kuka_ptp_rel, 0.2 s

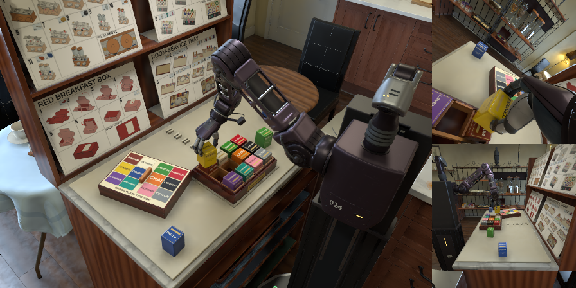R joints -11 133 -111 119 83 64 22, 60 -508 166, 0 -1 -100, 95 -32 0, 47, tips 12 10 104, 20 69 106, 5 69 105, -8 36 47, -18 35 43. Torso joints 738. Base. Camera 836 63 994, -63 -44 -64, -59 81 3

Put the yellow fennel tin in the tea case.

PTP_REL {A1 1.19, A2 -0.16, A3 -2.95, A4 3.24, A5 -4.84, A6 2.14, A7 -8.53}
GRIP(32.0)
